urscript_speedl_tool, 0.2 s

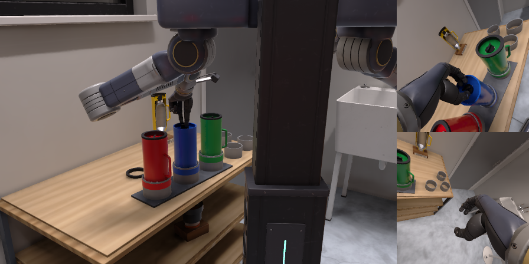R 400 255 1283, 0 100 0, -22 0 98, 43, tips 15 17 124, 24 76 125, 6 76 125, -10 40 66, -22 39 59. L -53 367 1248, -1 100 -1, 26 0 -96, 20, tips 15 -29 124, 24 -64 125, 6 -65 125, -10 -40 66, -21 -39 60. Base. Camera 615, 0 31 95, 100 1 0

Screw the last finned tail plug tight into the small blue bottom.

speedl(in_tool([0.002, -0.002, -0.001, 0.00, 0.00, 0.00]), a=5) # right
rq_move(139) # right
set_thumb([0.000, 0.000, 0.000]) # right
set_index([0.000, 0.000, 0.000]) # right
set_middle([0.000, 0.000, 0.000]) # right
set_ring([0.000, 0.000, 0.000]) # right
set_little([0.000, 0.000, 0.000]) # right
speedl(in_tool([-0.002, 0.002, 0.038, 0.00, 0.00, 0.00]), a=5) # left
rq_move(201) # left
set_thumb([0.000, 0.000, 0.000]) # left
set_index([0.000, 0.000, 0.000]) # left
set_middle([0.000, 0.000, 0.000]) # left
set_ring([0.000, 0.000, 0.000]) # left
set_little([0.000, 0.000, 0.000]) # left
set_base([0.000, 0.000, 0.00])
